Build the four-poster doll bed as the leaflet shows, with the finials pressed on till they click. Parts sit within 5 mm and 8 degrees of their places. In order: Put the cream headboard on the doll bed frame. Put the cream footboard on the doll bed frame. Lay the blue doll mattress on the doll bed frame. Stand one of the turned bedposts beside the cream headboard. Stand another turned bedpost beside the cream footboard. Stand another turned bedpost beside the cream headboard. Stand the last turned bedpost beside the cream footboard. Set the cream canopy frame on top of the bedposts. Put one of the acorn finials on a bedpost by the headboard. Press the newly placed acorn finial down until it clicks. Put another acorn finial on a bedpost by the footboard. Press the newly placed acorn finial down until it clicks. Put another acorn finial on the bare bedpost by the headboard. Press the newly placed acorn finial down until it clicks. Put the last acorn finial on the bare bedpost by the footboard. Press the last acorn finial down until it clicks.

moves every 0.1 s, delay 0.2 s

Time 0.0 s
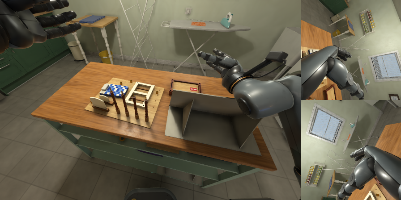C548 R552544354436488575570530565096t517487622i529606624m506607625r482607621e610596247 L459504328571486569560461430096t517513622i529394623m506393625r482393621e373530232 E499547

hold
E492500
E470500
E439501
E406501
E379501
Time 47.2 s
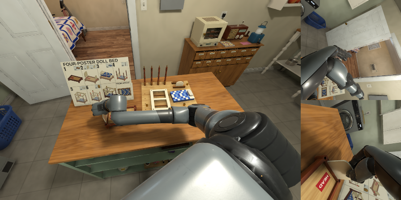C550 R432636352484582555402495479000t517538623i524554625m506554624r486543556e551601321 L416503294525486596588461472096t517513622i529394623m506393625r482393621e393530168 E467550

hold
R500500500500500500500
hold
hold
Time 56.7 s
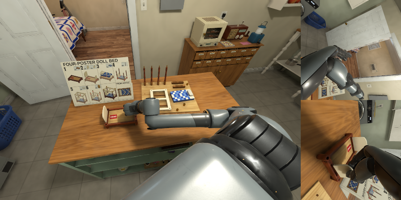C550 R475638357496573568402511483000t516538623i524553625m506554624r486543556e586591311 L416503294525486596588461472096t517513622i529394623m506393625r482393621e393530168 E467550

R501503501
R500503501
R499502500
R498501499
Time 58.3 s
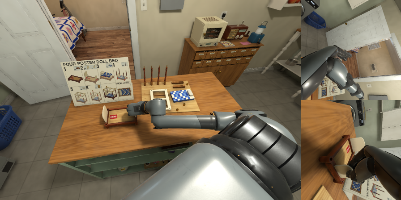C550 R476641357485578561402495482000t516538623i524553625m506554624r486543556e590589308 L416503294525486596588461472096t517513622i529394623m506393625r482393621e393530168 E467550

R500504501497500499500
R500505501
R500504500
R501505500
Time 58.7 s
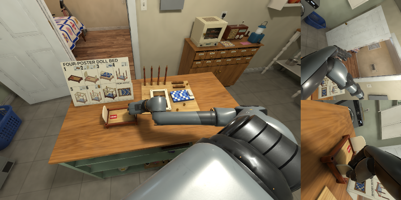C550 R477643358485582556402494483000t516538623i524553625m506554624r486543556e590588310 L416503294525486596588461472096t517513622i529394623m506393625r482393621e393530168 E467550

hold
R500500501
Rt506524490i499484493
hold
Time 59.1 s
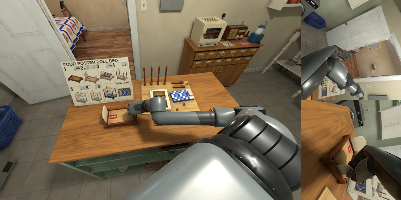C550 R476643358485581556402493483000t516538623i524553625m506554624r486543556e590588310 L416503294525486596588461472096t517513622i529394623m506393625r482393621e393530168 E467550

hold
R501501500
hold
Rt503517494i499489496m500493497
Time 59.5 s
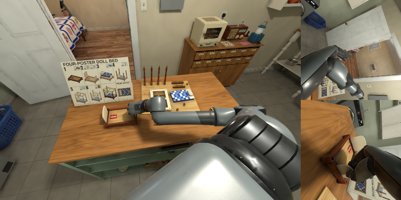C550 R476643358485582556402494483000t517538623i524553625m506554624r486543556e590588310 L416503294525486596588461472096t517513622i529394623m506393625r482393621e393530168 E467550

R500500500t501505499i500497499m500498499
Rt500499500i500501500m500501500
R500500500t500499500i500501500m500501500
R500499500t500499500i500502500m500502500
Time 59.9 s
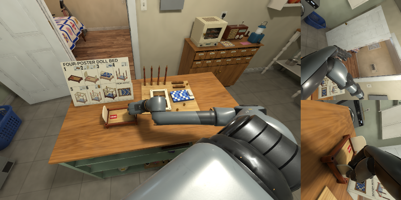C550 R477643358485582556402494483001t516536624i524553625m506554625r486543556e590588310 L416503294525486596588461472096t517513622i529394623m506393625r482393621e393530168 E467550

Rt500498500i500502500m500503500
R500496499t500494499i501509499m500507499r500499502
R501489497t501488500i501514500m500512500r500499505
R504482497500501500500t501485500i501516500m500516500r500500506
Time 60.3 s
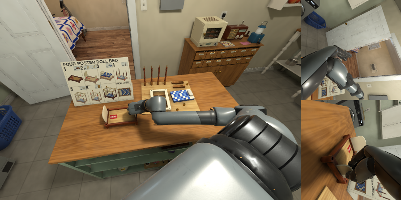C550 R477643358485582556402494483006t516534624i524556625m506557625r486543556e590587310 L416503294525486596588461472096t517513622i529394623m506393625r482393621e393530168 E467550

R512477501499503500500t500483500i502517500m500518500r500499505
R522475507497507500500t500482500i502517500m500518500r500499505
R533480515494515499500t500481500i502518500m500518500r500499504
R542487522491521499500t500481500i502518500m500518500r500499503
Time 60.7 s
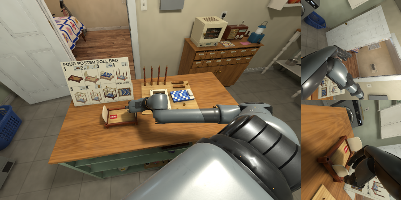C550 R480634358487582555401493486041t517518623i526575625m506576624r487541563e595580310 L416503294525486596588461472096t517513622i529394623m506393625r482393621e393530168 E467550

R545493525490524499500t500484500i502518500m500518500
R544497526490525500500t500484498i501514499m500517500r500500501
R544500527490526501500i501508499m500512500
R544501526491526502500i500505499
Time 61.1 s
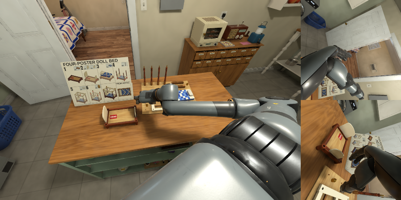C550 R499629367503589545402494519087t517495624i528599625m506598625r487540566e602572305 L416503294525486596588461472096t517513622i529394623m506393625r482393621e393530168 E467550

R545502527491525503500
R545503527491525504500
R546503527492526504500
R545503527492526505500
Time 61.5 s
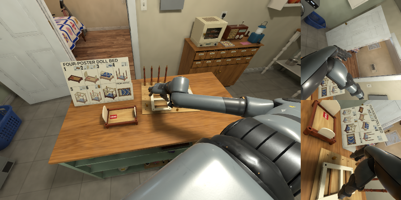C550 R519629378513595528417495555096t517487622i529604624m506607625r487540567e606569300 L416503294525486596588461472096t517513622i529394623m506393625r482393621e393530168 E467550

R545504526493525506500
R545506526494525507500
R544510525495525507500
R544515525496524507500
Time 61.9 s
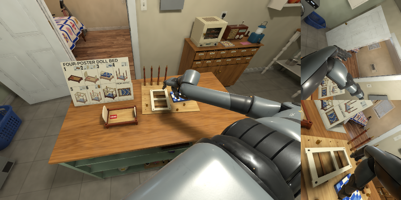C550 R539631388511599511444497583096t517487622i529605624m506607625r487540567e607572296 L416503294525486596588461472096t517513622i529394623m506393625r482393621e393530168 E467550

R541523523497522507500
R534530519498519506500
R521530512499511503500
R508523505500504501500
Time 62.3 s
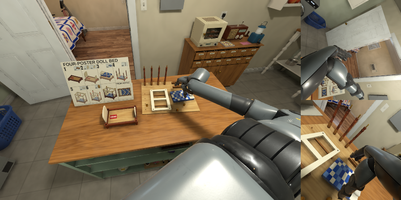C550 R556637397503600503474498596096t517487622i529605624m506607625r487540567e605578295 L416503294525486596588461472096t517513622i529394623m506393625r482393621e393530168 E467550

R502513501
hold
hold
hold
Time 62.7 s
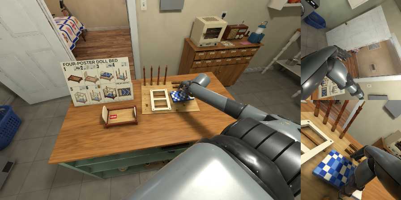C550 R562647400500600502484498599096t517487622i529605624m506607625r487540567e602583294 L416503294525486596588461472096t517513622i529394623m506393625r482393621e393530168 E467550

hold
hold
hold
hold
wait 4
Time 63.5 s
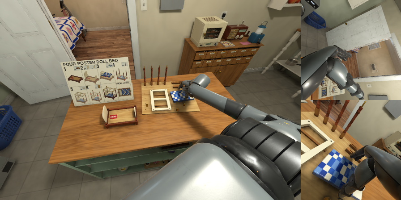C550 R562647400500600502484498599096t517487622i529605624m506607625r487540567e602584294 L416503294525486596588461472096t517513622i529394623m506393625r482393621e393530168 E467550

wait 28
R500503501
R501506502
R501508502
R500509501
R500509501
R500508500
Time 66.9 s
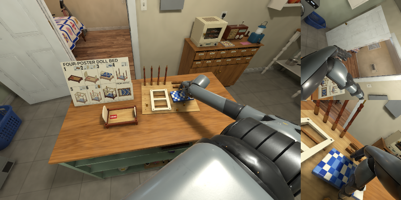C550 R562650401500600502484498599096t517487622i529605624m506607625r487540567e601585295 L416503294525486596588461472096t517513622i529394623m506393625r482393621e393530168 E467550

R500506500
R500504500
hold
hold
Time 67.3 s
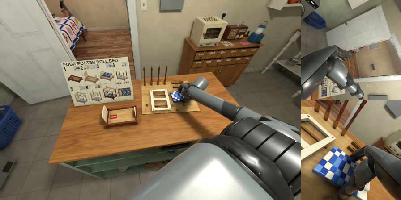C550 R562653401500600502484498599096t517487622i529605624m506607625r487540567e600586295 L416503294525486596588461472096t517513622i529394623m506393625r482393621e393530168 E467550

hold
Ri500502499
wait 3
Rt500511502i500499500m500495500
hold
Rt500506502m500495500
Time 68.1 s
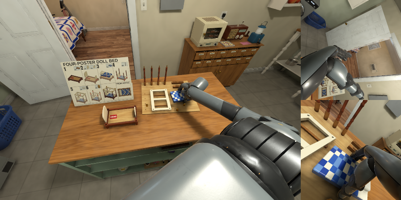C550 R562654401500600502484498599096t517489622i529605624m506606625r487540567e600587295 L416503294525486596588461472096t517513622i529394623m506393625r482393621e393530168 E467550

Rt500503501m500499500
Rt500510502i500497501m500498500r500500499
Rt501518503i500495502m500495501r500500497
Rt501523503i499492502m500492501
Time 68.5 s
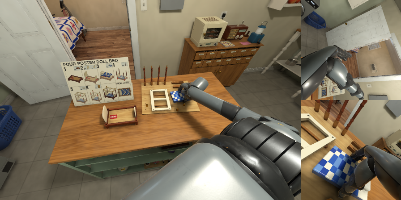C550 R562654401500600502484498599096t516490623i529604624m506603625r487540567e600587295 L416503294525486596588461472096t517513622i529394623m506393625r482393621e393530168 E467550

Rt501521503r500500497
Ri499491503m500491501r500500497
Rr500500497
hold
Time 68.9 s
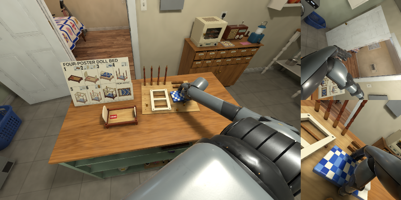C550 R562654401500600502484498599094t517493623i529604624m506603625r487540563e600587295 L416503294525486596588461472096t517513622i529394623m506393625r482393621e393530168 E467550

Rr500500497
hold
R500495500
R500485500500499501500r500501498
R497471499500495500500
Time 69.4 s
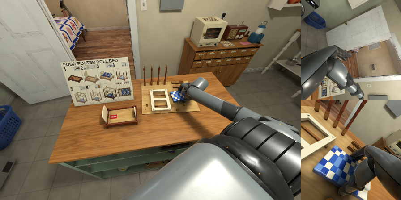C550 R562653401500600502484498599094t517493623i529605624m506603625r487541559e600586295 L416503294525486596588461472096t517513622i529394623m506393625r482393621e393530168 E467550

R490458495500487500500
R482456492500480500500i499490503r500501499
R477463490500475500500
R474472489499472500500
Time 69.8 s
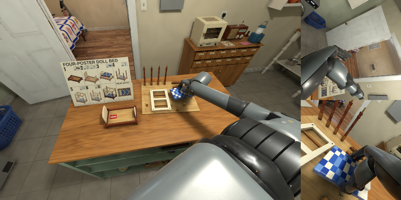C550 R559639400499600502471498596094t516493623i529605624m506604625r487541557e606574296 L416503294525486596588461472096t517513622i529394623m506393625r482393621e393530168 E467550

R472478488499471500500
R470483488499472500500
R469486487499472500500
R468488486500472500500
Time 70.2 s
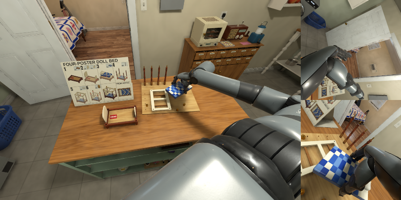C550 R547628395499600502434498575094t516493623i529605624m506603625r487542557e607562301 L416503294525486596588461472096t517513622i529394623m506393625r482393621e393530168 E467550

R466489486500472500500
R466491487499472500500
R466493487499472500500
R466494487500472501500
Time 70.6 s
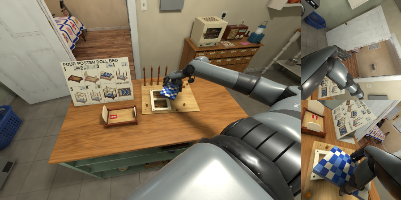C550 R532622389499600501409499541094t516493623i529605624m506603625r487542557e603563308 L416503294525486596588461472096t517513622i529394623m506393625r482393621e393530168 E467550

R465494486500472501500
R465494486500472500500
R466494486500472500500
R466494486499472500500
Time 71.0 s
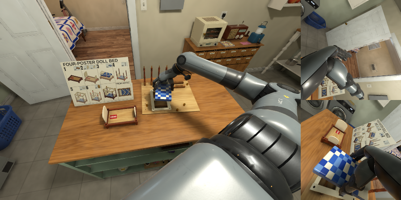C550 R517620383498600501400498499094t516493623i529605624m506603625r487542557e595568317 L416503294525486596588461472096t517513622i529394623m506393625r482393621e393530168 E467550

R466494486499472500500
R466494487500473500500
R466494487500473500500
R466494486500472499500
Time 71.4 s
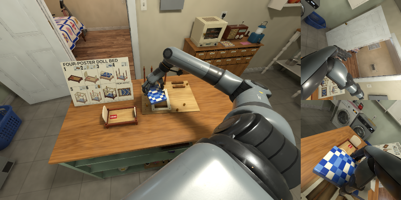C550 R502617377498600499410498457094t516493623i529605624m506603625r487542557e581573327 L416503294525486596588461472096t517513622i529394623m506393625r482393621e393530168 E467550

R466494486500472499500
R466494486500473500500t502518503
R466495486500473500500
R466496486500473500500
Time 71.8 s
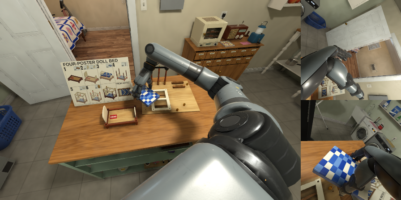C550 R487615370499600499436498423094t516493623i529605624m506603625r487542557e564575336 L416503294525486596588461472096t517513622i529394623m506393625r482393621e393530168 E467550

R465498485500473500500e456491512
R464500485500472500500e457481512
R465503485501472500500e457477510
R465511485501475500500e454482505
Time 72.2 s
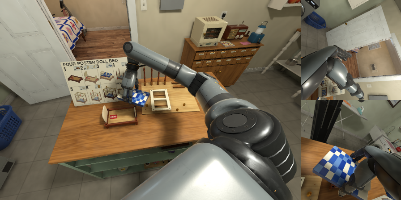C550 R471614364499600498473498404095t517492623i529604624m506603625r487542557e544571341 L416503294525486596588461472096t517513622i529394623m506393625r482393621e393530168 E467550

R464524486500479500500e451495496
R471533488500485500500
R485535493
R496533499501499500500
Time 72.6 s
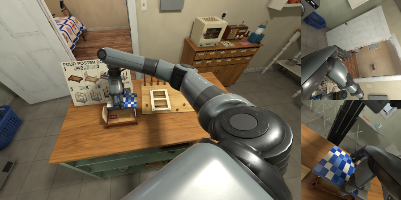C550 R456622358500600498509498400095t517492623i529604624m506603625r487542557e524568340 L416504294525486596588461472096t517513622i529394623m506393625r482393621e393530168 E467550

R501531500
R501528500500500501500
R501524500
R499518500
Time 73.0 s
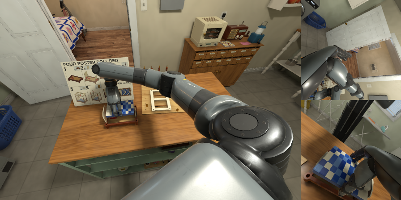C550 R453636357500600498512498401095t517492623i529604624m506603625r487542557e519573337 L416503294525486596588461472096t517513622i529394623m506393625r482393621e393530168 E467550

R500509500
hold
hold
R500499500
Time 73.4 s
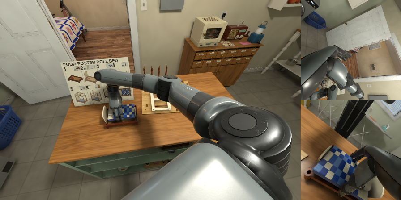C550 R454643357500600498512498401095t517492623i529604624m506603625r487542557e518575336 L416504294525486596588461472096t517513622i529394623m506393625r482393621e393530168 E467550

R499500499
R498501497
R498503496500500499500
R498503496t500519502
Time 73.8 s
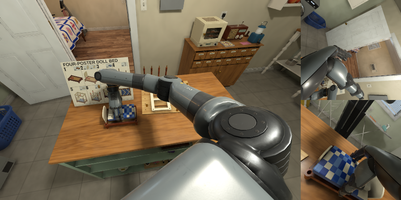C550 R453643356500600498512498401095t517492623i529604624m506603625r487542557e518575336 L416504294525486596588461472096t517513622i529394623m506393625r482393621e393530168 E467550

R498502497
R499503498499499500500
R500504499
R499504499
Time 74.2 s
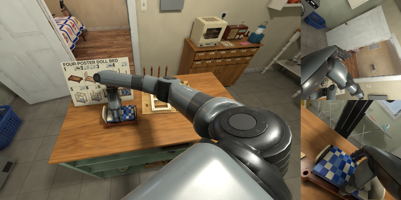C550 R453644355501600498513498401094t516493623i529604624m506603625r487542557e517576335 L416504294525486596588461472096t517513622i529394623m506393625r482393621e393530168 E467550

R500505499
R500505500
R500505500
R500505500
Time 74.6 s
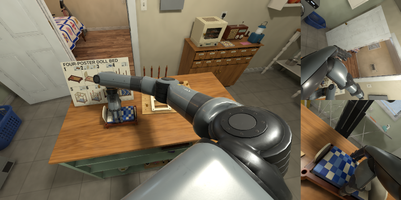C550 R452646355501600497513497401094t516493623i529604624m506603625r487542557e515576334 L416504294525486596588461472096t517513622i529394623m506393625r482393621e393530168 E467550

R501505500
R500500500t502518503
hold
hold
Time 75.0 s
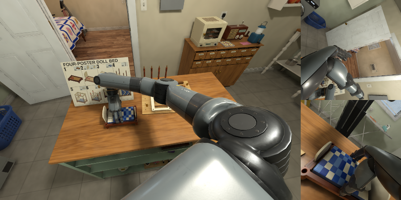C550 R452648355500600497513497401094t516493623i529604624m506603625r487542557e515577334 L416504294525486596588461472096t517513622i529394623m506393625r482393621e393530168 E467550

hold
hold
hold
R501499500t501513502i499494502m500494500
Rt500504501i500498501m500498500
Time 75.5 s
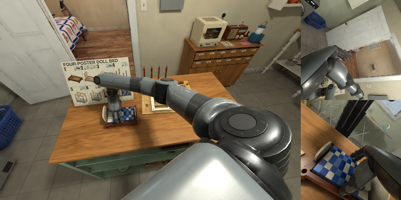C550 R452647355501600497513497401094t516492623i529604624m506603625r487542557e515577334 L416504294525486596588461472096t517513622i529394623m506393625r482393621e393530168 E467550

R500499500t500499500i500501500m500501500
R500498500t500499500i500502499m500502500
Rt500499500m500503500
R500498500t500499500
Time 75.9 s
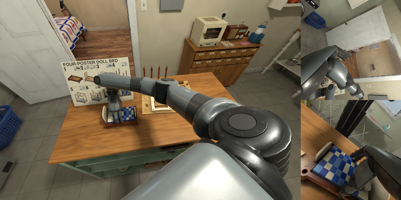C550 R452647355501600497513497401096t516490623i529605624m506604625r487542557e515577334 L416504294525486596588461472096t517513622i529394623m506393625r482393621e393530168 E467550

R500495500t500497499r500500501
R500492500t501497499m500501500r500499505
R500491500
R500491500m500501500r500499505
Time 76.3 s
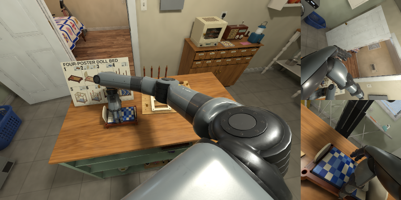C550 R452645355501600497513497401096t516487622i529606623m506606625r487542558e516576334 L416504294525486596588461472096t517513622i529394623m506393625r482393621e393530168 E467550

R500492500r500499505
R500494500r500499505
Rt500501500
hold
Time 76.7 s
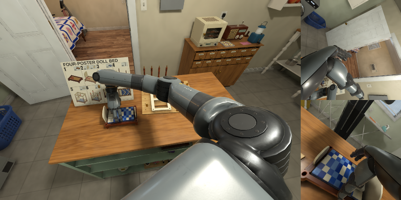C550 R452641355501600497513497401096t517486622i529606623m506607625r487540565e517575335 L416504294525486596588461472096t517513622i529394623m506393625r482393621e393530168 E467550

hold
hold
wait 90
R502489501500502499500t500508502i499491502m500496500
R505477504500504499500t500513502i499485502m500490500
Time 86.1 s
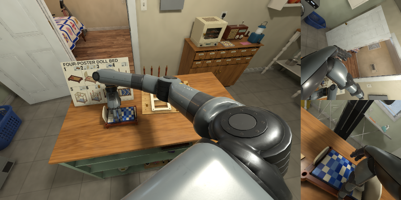C550 R452641355501600497513497401096t517487622i529606623m506607625r487540567e517575335 L416504294525486596588461472096t517513622i529394623m506393625r482393621e393530168 E467550

R514467513500511499500t500514502i499485501m500488500
R523464521500518498500i499489500m500488500
R527468526500523498500i499490500m500488500
R528476527499526497500i499489500m500488500e535488508
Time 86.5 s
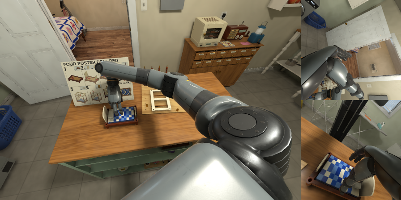C550 R458628360503600498497498400074t517501625i527590625m506595625r487540567e527572340 L416504294525486596588461472096t517513622i529394623m506393625r482393621e393530168 E467550

R528482527499527497500t500487498i499489500m500488500
R528484528499527497500i499491500m500488500
R529486528499528497500t500490499m500495500
R530487529498527497500m500495500
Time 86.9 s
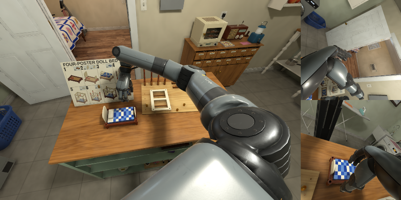C550 R471619372506600495457498410068t517494624i526577625m506580625r487540567e542568342 L416504294525486596588461472096t517513622i529394623m506393625r482393621e393530168 E467550

R531488529498527498500t500505501i500498500m500499500
R530489529498527498500t500511502i500496499m500496499r500500498
R530490530498527498500t500506501i500500499m500498500r500500501
R530490530498527498500t500508500i500501500r500500501e522489498
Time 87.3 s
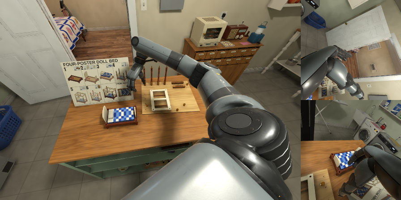C550 R484614385507599489424498435062t517496624i526573625m506576625r487540566e554565342 L416504294525486596588461472096t517513622i529394623m506393625r482393621e393530168 E467550

R531490529498527498500t500507499r500500501
R531489529498527499500t500508499
R531489529497527499500t499508499
R531489530497527499500t499511500
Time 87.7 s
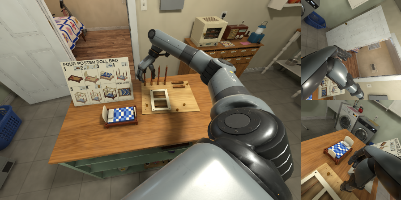C550 R498609398503598483404498472052t517506624i526574625m506574625r487540567e563561340 L416503294525486596588461472096t517513622i529394623m506393625r482393621e393530168 E467550

R531489530497527499500t500507500
R530489529497527500500t500506500i500497499m500497499r500500499
R531489529498527500500t500502500i500499500m500499500r500500499
R531490529498527500500r500500501e511490496
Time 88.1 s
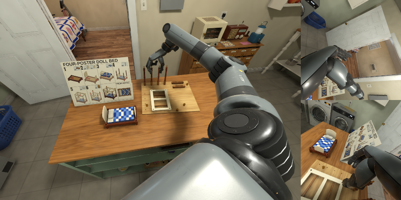C550 R511604411496597477401499514043t517515624i526574625m506574625r487540567e568558339 L416503294525486596588461472096t517513622i529394623m506393625r482393621e393530168 E467550

R531491529498527501500t500507499i500498500m500498500r500500499e509489498
R532494529498527501500t500503500i500501500m500501500r500500501
R532499530498527502500t500503500
R530503530498527502500
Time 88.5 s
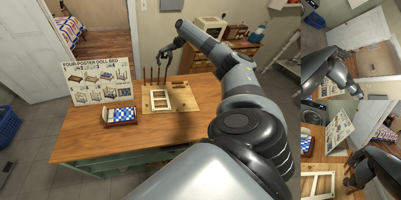C550 R525600424485596477415500553036t517519623i526572624m506572624r487540566e572554338 L416504294525486596588461472096t517513622i529394623m506393625r482393621e393530168 E467550

R527513528498527502500
R524525525499526502500
R516540518499523502500
R508548511500519501500
